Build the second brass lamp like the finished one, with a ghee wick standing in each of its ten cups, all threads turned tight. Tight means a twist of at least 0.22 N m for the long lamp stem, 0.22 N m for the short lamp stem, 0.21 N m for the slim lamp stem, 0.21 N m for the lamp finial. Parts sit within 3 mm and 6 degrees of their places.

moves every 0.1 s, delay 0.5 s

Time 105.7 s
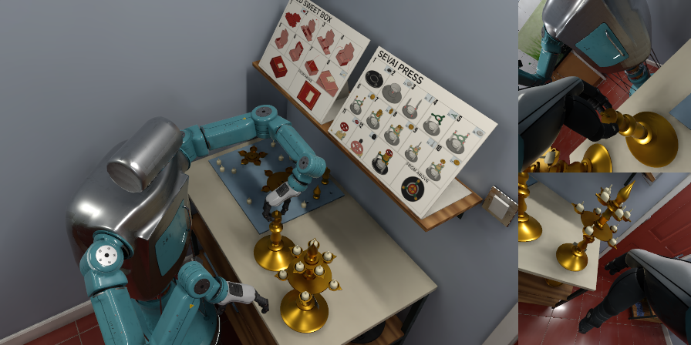C546 R486781389500600500599500511096t515488623i521606624m504606625e423778345 L513786476500600499597500523027t515475624i523433625m506434625e506742538

L500499501500500499500
hold
L500500500t500488497i499507498
L500500500500498500500t500495499i500503499m500502499
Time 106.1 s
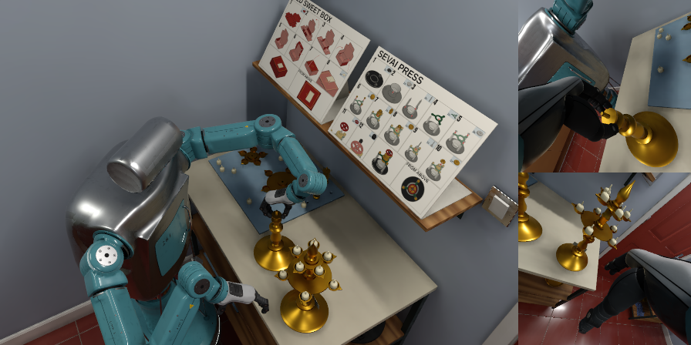C546 R486781390500600500599500511096t515488623i521606624m504606625e424778345 L513786476499600500596501471027t515475624i523433625m507433625e507741528

L500500500500495500500t500501500i500499500m500499500
L500500500500480500500e498497514
L500500500500462500500t500501500i500498500m500498500
L500500501500452500500t501502500i500498500m500498500
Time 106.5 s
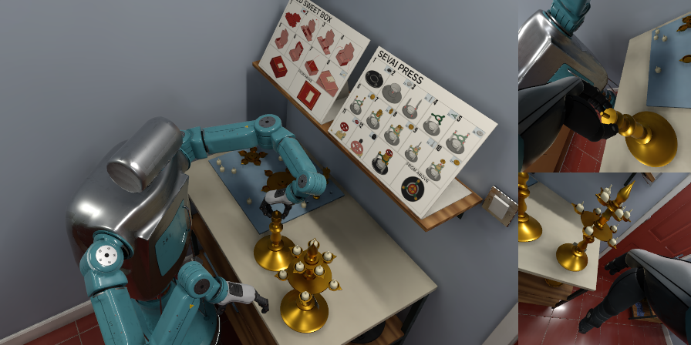C546 R486780390500600500599500511096t515488623i521606624m504606625e423778345 L513786476500600500596500470027t514475624i523433625m507433625e507741529

L500500501499449500500m500498500e490499543
L500500500499448500500i500498500
L500499500499448500500t500499500m500499500
L500500500499448500500t500499500e480496543
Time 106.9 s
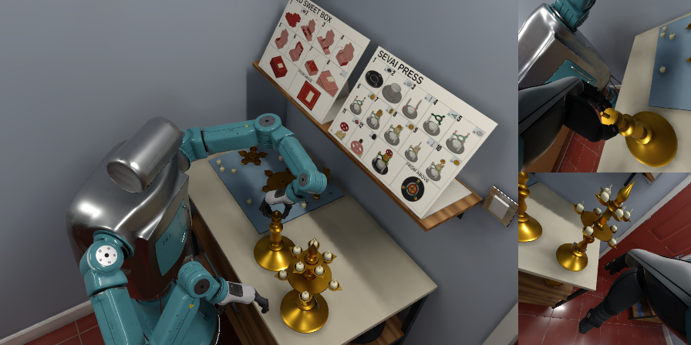C546 R486781389500600500599500511096t515488623i521606624m504606625e423778345 L513786476500600500600500491031t514477624i524432625m507432625e507740535

L500500500499448500500
L500499500499449500500
L500499500499450500500e479488526
L499500500499453500500
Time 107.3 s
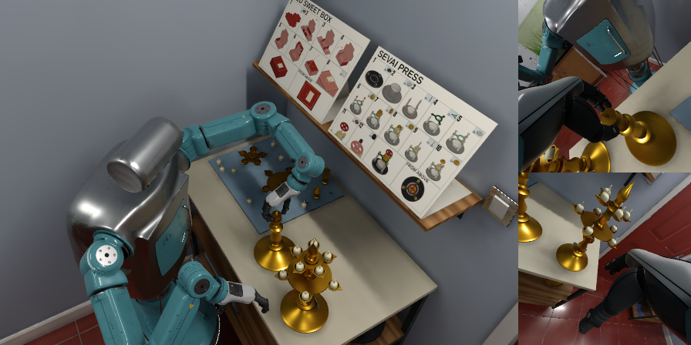C546 R486780390500600500599500511096t515488623i521606624m504606625e423778345 L513786477501600501579499561035t515479624i524429625m507429625e501740553

L499499500499455500500
L499500500499456500500
L500500500499457500500
L500499499500457500500e507492488
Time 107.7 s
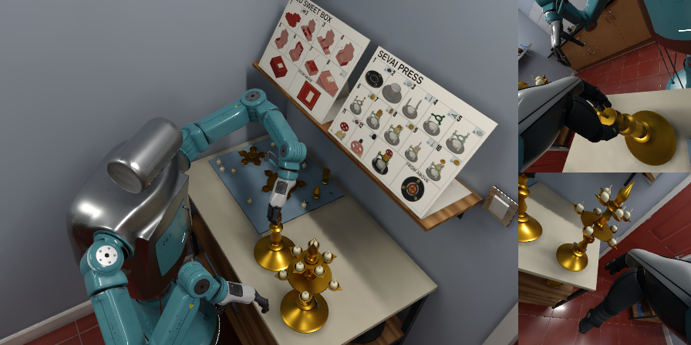C546 R486780390500600500599500511096t515488623i521606624m504606625e424778345 L513786477500600501516499599034t515478624i524429625m507429625e493736567

L500499499500454500500
L500500499500450500500
L501500499499448500500e517479457
L500500500500449500500
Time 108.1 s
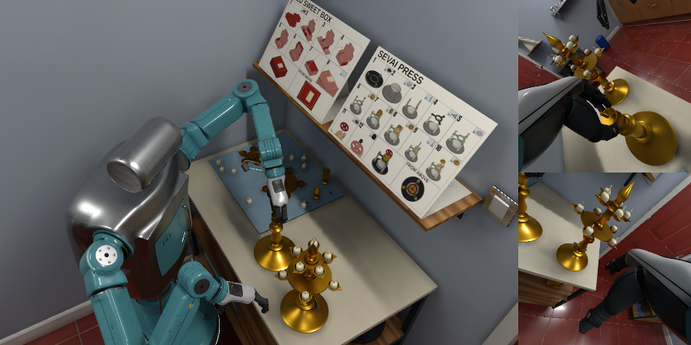C546 R486781390500600500599500511096t515488623i521606624m504606625e423778345 L513786477500600501452500588034t515478624i524429625m507429625e489731569

L500500500501465499500
hold
L500500501500497500500
L500500501
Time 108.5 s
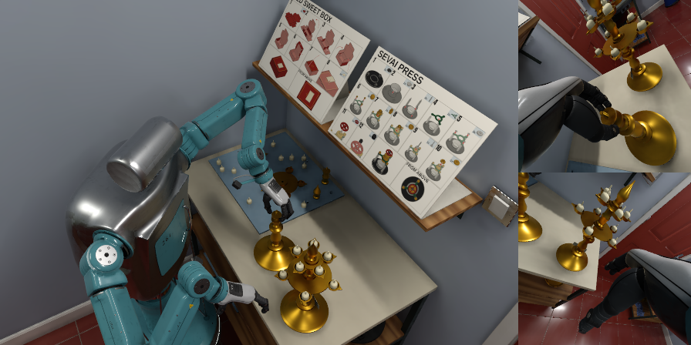C546 R486781390500600500599500511096t515488623i521606624m504606625e423778345 L513786477499600500407499537034t515478624i524429625m507429625e495725556

hold
Lt500496500i500505500m499504500
L500500500500502501500t500495500m499505500
L500500500500504501500i500505500m500505500
